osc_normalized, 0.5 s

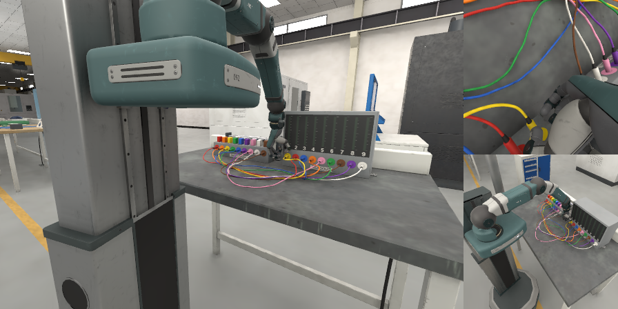R 149 669 57, 62 20 -76, -79 17 -59, 11, tips 17 28 106, 17 66 108, 6 43 74. Base. Camera 261 -334 260, -34 92 -20, 94 35 0

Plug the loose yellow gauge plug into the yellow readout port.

[-0.163, -0.395, 0.311, -0.002, 0.007, 0.051, 0.74, -0.003, -0.019, 0.003, -0.002, 0.017, 0.000, 0.000, 0.000, 0.000, 0.000, 0.000, 0.000]
